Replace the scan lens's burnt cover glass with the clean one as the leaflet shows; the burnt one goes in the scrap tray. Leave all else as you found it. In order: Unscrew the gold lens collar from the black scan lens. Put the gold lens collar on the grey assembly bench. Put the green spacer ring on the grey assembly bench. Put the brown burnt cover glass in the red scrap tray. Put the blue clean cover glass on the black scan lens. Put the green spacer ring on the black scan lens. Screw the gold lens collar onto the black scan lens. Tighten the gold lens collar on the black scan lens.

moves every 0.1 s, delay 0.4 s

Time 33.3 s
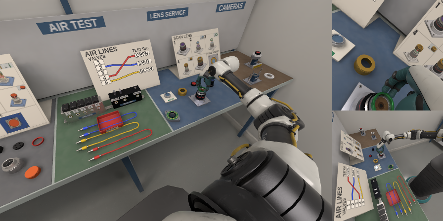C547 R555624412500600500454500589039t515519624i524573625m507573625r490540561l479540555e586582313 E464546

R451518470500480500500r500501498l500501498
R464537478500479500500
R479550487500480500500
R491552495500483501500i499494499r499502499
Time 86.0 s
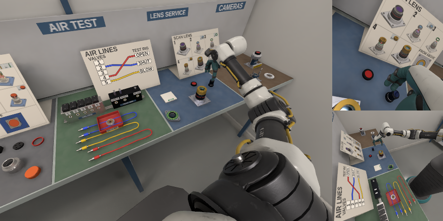C547 R564606419500600500488500599071t514504624i524590626m506590626r490541566l478539560e582580318 E464546

hold
hold
hold
hold
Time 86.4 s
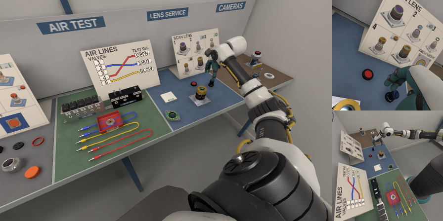C547 R564606419500600500488499599071t514504624i524590626m506590626r490541566l478539560e582580318 E464546

hold
hold
hold
hold
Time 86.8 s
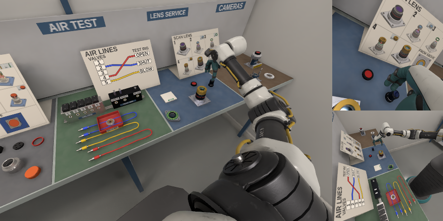C547 R564606419500600500488499599071t514504624i524590626m506590626r490541566l478539560e582580318 E464546

done
